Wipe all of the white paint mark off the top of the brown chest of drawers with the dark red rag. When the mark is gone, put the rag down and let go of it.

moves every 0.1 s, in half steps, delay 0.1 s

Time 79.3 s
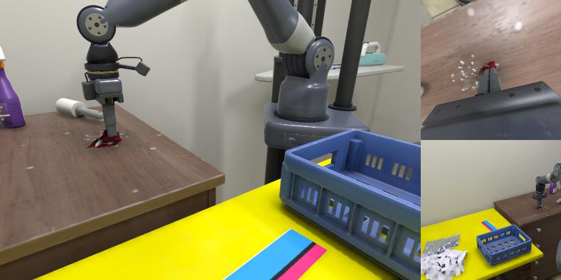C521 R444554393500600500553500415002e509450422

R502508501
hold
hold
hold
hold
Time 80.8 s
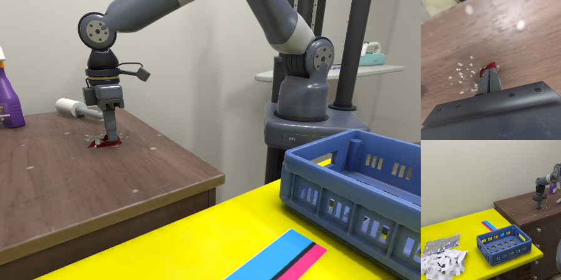C521 R444555393500600500553500415002e509451421

R502498501
R502492501
R502486501
R502480501
R502472501
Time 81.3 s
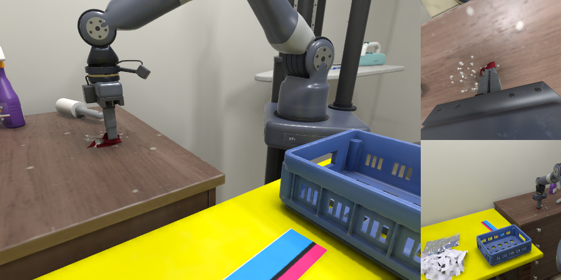C521 R444553393500600500553500415002e510450422

R499464502
R498458504
R493458510
R488462519
R482476527
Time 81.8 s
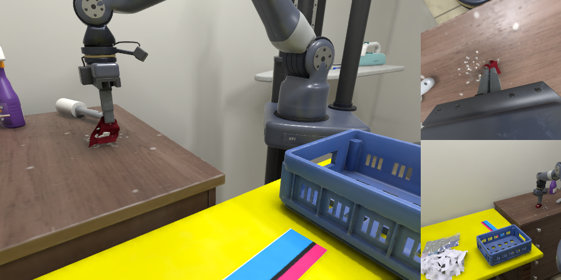C521 R442542395500600500553500415002e512446424

R477486533
R473494536
R473496536
R475500537502500501500
R476500535
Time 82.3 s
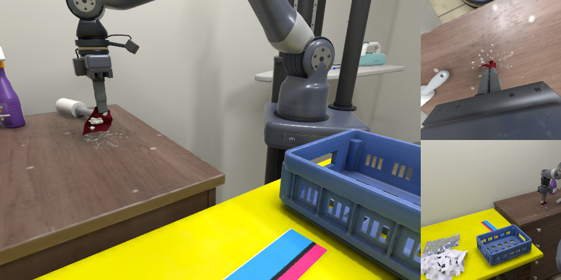C521 R435541405500600500553500415002e508448428

R478498529
R483498525
R489500517
R492498512
R496498504
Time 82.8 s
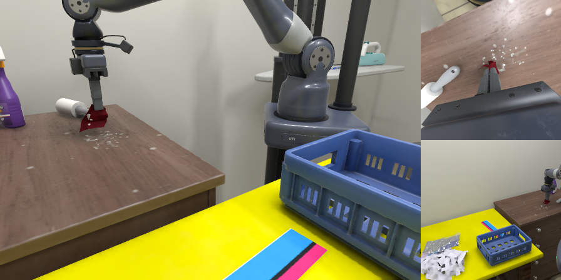C521 R431541410500600500553500415002e506450431

hold
R502500501
hold
hold
hold
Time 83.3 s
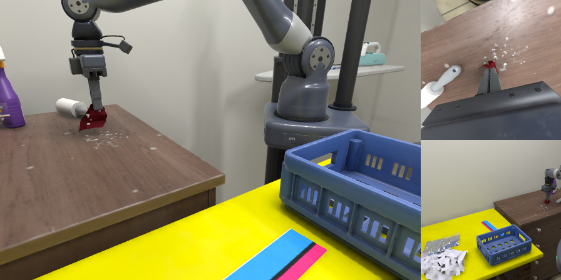C521 R430541411500600500553500415002e506451431

hold
hold
hold
hold
hold
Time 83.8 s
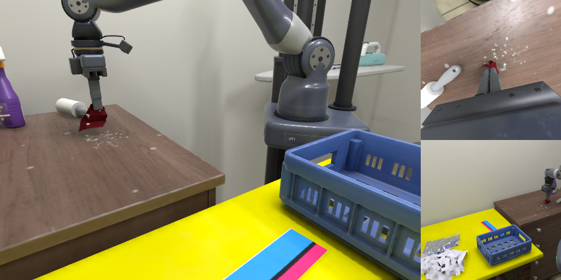C521 R430541411500600500553500415002e506451431

hold
hold
hold
hold
hold
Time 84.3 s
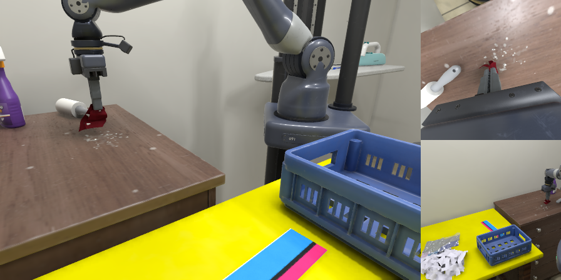C521 R430541411500600500553500415002e506451431

hold
hold
hold
hold
hold
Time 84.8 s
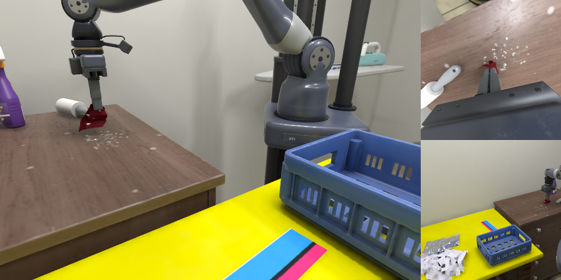C521 R430541411500600500553500415002e506451431

hold
hold
hold
hold
hold
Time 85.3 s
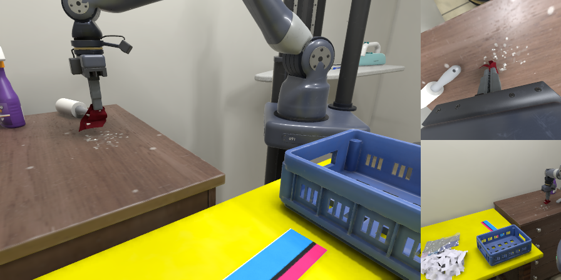C521 R430541411500600500553500415002e506451431

hold
hold
hold
hold
hold
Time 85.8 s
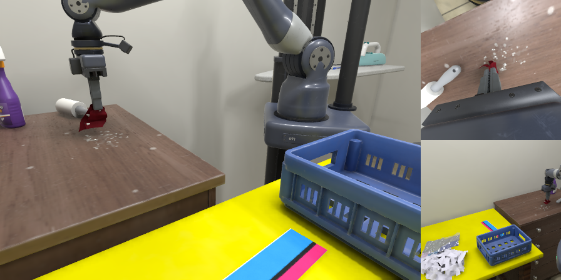C521 R430541411500600500553500415002e506451431

hold
hold
hold
hold
hold
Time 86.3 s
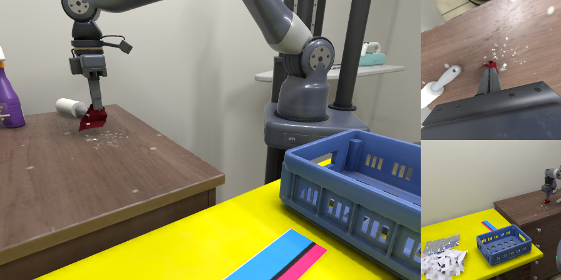C521 R430541411500600500553500415002e506451431

hold
hold
hold
hold
R506500487
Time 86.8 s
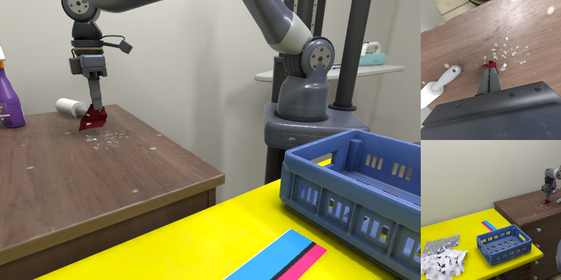C521 R430541411500600500553500415002e506451431

R510502476
R514508464
R514518458
R514532464
R509542478498500499500
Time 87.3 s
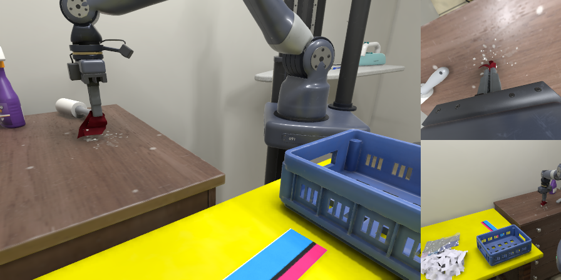C521 R433545402500600501553501415002e506452426

R503542490
R501536498
R502528501
R502520501
hold
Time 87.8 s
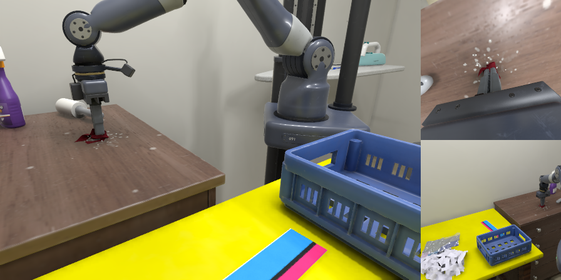C521 R433555401500600500553500415002e503456425

R502502501
hold
hold
hold
hold
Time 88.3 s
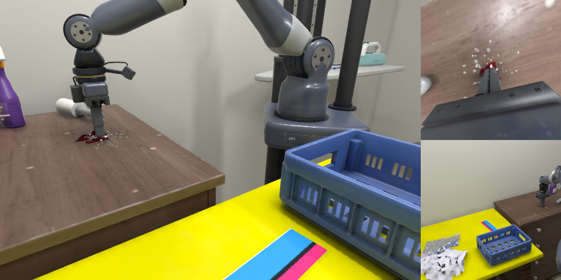C521 R433555401500600500553500415002e503456425

hold
hold
hold
hold
hold
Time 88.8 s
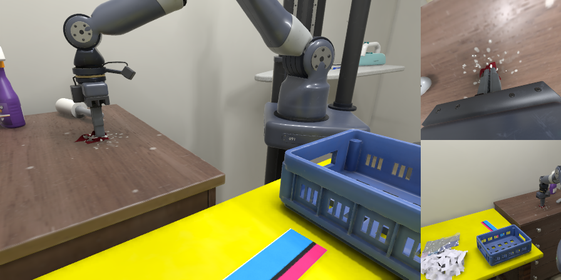C521 R433555401500600500553500415002e503456425

hold
hold
hold
hold
hold
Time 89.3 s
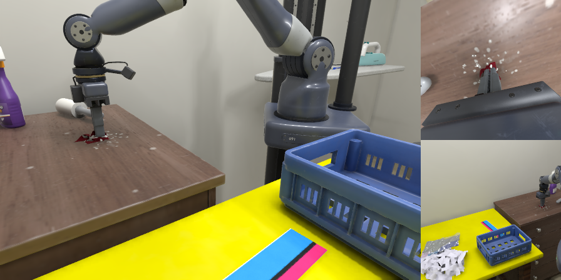C521 R433555401500600500553500415002e503456425

hold
hold
hold
hold
hold
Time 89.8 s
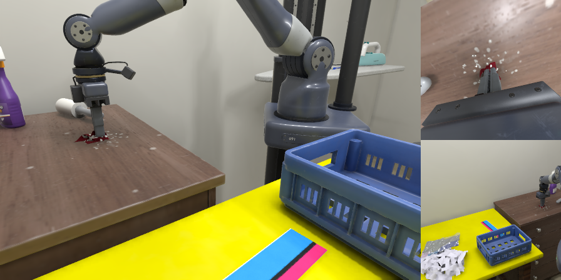C521 R433555401500600500553500415002e503456425

hold
hold
hold
hold
R502496501
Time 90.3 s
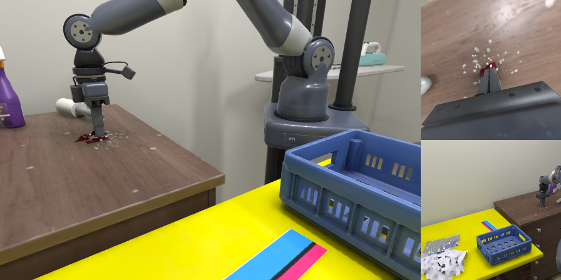C521 R433555401500600500553500415002e503456425

R502490501
R502482501
R502472501
R500464500
R503456499
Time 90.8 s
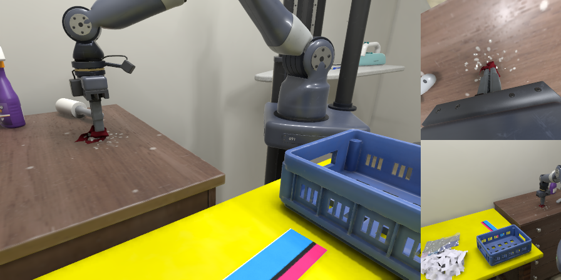C521 R433549401500600500553500415002e505453425

R508452502
R521456504
R532468503
R538494504
R538518504
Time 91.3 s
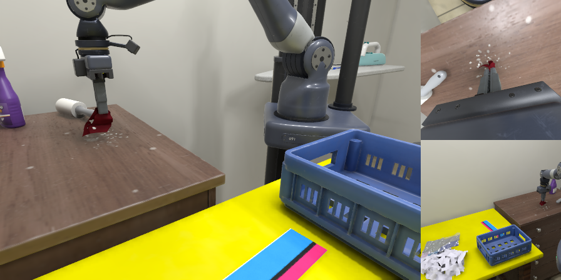C521 R439541401500600500553500415002e511446427

R525538504
R511546501
R504546502
R502536501
R502528501
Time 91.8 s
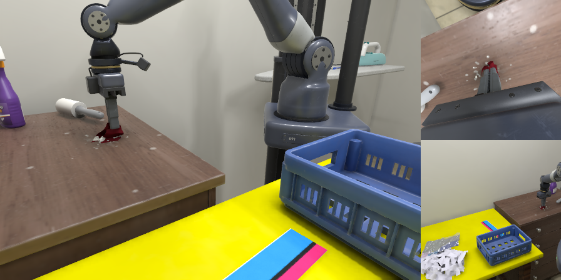C521 R443552402500600500553500415002e509448426

R502518501
R502510501
hold
hold
hold
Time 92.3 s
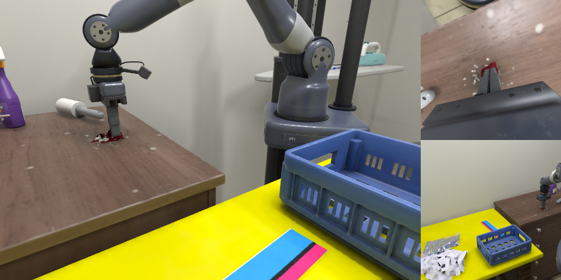C521 R443555402500600500553500415002e508449426

hold
hold
hold
hold
hold
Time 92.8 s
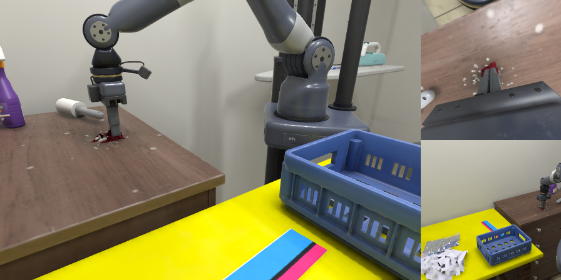C521 R443555402500600500553500415002e508449426

hold
hold
hold
hold
R500498500
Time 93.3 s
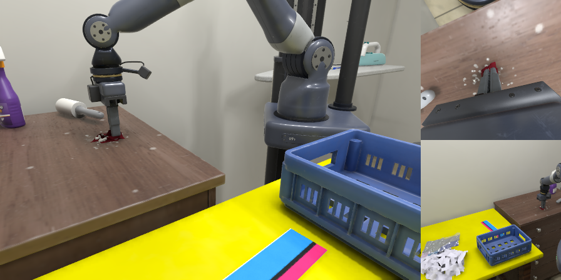C521 R443555402500600500553500415002e508449426

R500494500
R502488501
R502480501
R502474501
R500466500
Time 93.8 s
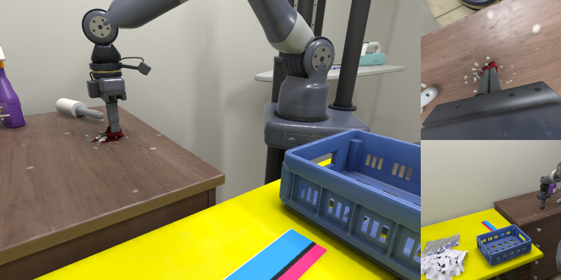C521 R443551402500600500553500415002e510448426

R499458502
R493458505
R487464512
R479474519
R471482521
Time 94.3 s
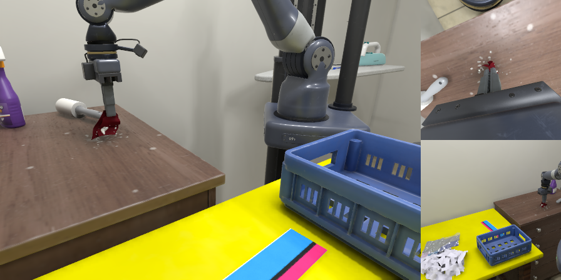C521 R440542404500600500553500415002e511446428

R468492524
R470496525
R474500521
R478500516
R485500512
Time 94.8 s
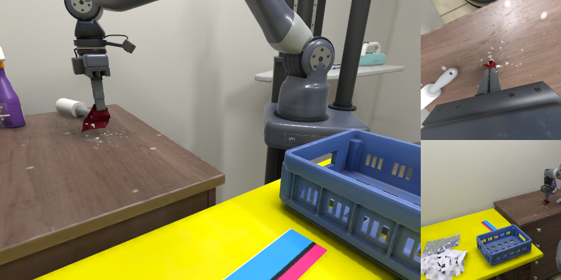C521 R432541410500600500553499415002e506450430

R491498509
R496498504
hold
hold
hold
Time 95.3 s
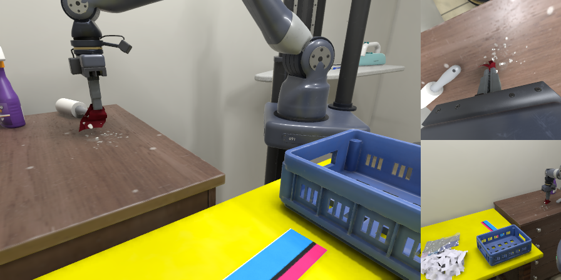C521 R430541411500600500553500415002e505451431

hold
hold
R513504500
R525512499
R530526499
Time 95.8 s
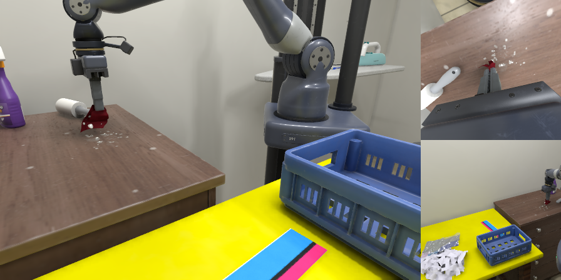C521 R432542411500600500553500415002e507449431

R527540500502500501500
R515544501
R507540499
R502530501
R500520500
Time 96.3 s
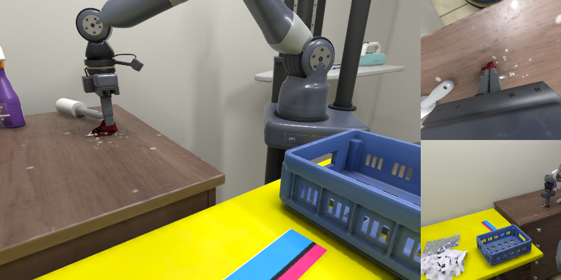C521 R436553411500600500553500415002e506451430

hold
hold
hold
hold
hold
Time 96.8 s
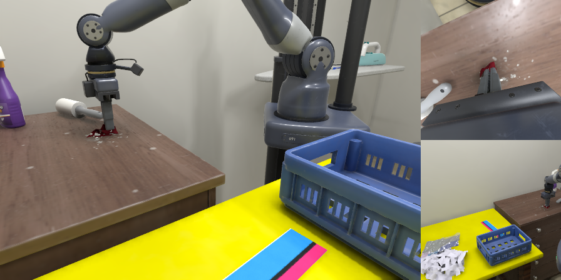C521 R436554411500600500553500415002e505451430

hold
hold
hold
R502492501
R502484501
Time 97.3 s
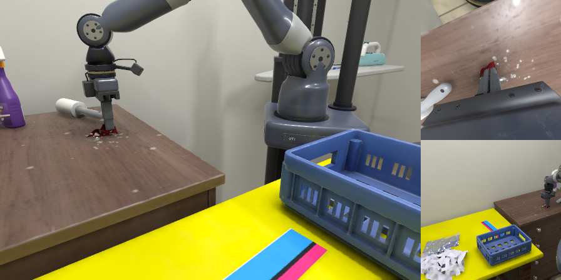C521 R436554411500600500553500415002e505451430

R502472501
R500464500
R501456498
R501454494
R499460479
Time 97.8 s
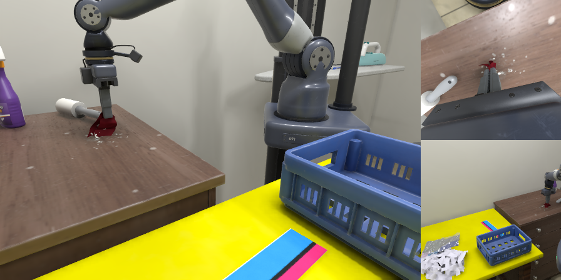C521 R436544410500600500553500415002e508448431

R497472467
R494496463
R494518463
R496536476
R499544488
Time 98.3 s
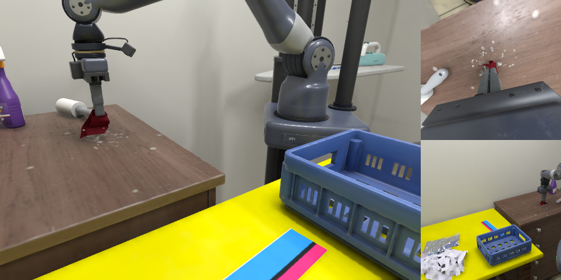C521 R434545402500600501553501415002e507451426

R501542498
R502536501
R500526500
R500518500
R502508501
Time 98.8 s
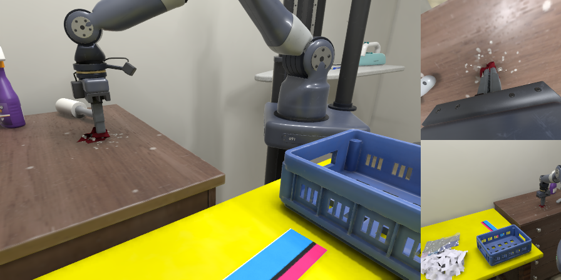C521 R434554401500600500553500415002e504455425

hold
R502498501
hold
hold
hold
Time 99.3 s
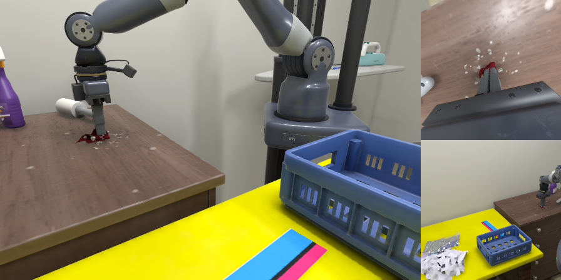C521 R434554401500600500553500415002e504455425

hold
hold
R502494501
R502488501
R502482501
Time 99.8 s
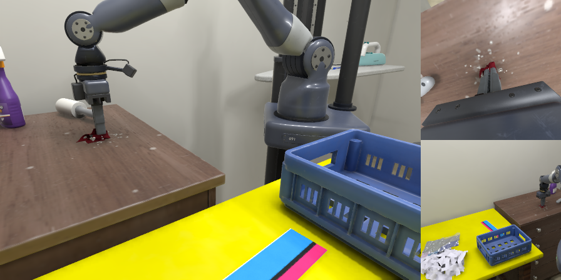C521 R434553401500600500553500415002e504454425

R502476501
R500468500
R499462502
R498460508
R496464516
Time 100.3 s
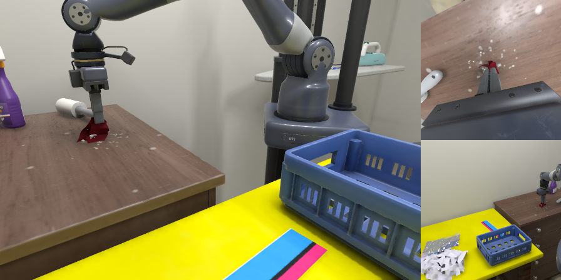C521 R434544402500600500553500415002e506451426

R492474525
R488484532
R489492530
R493496523
R495498518
